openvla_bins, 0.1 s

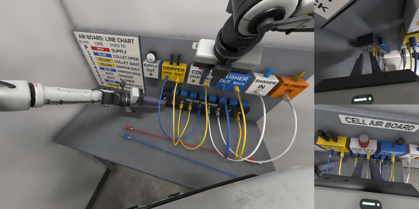R 183 -85 393, 16 21 96, 95 24 -21, 24. L 19 -1 558, 88 11 45, 43 -57 -70, 24. Base. Head -13 47. Camera 484, 0 -68 -73

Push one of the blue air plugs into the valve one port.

125 129 123 126 132 132 49 122 130 124 130 114 125 49 128 128 128 128 128
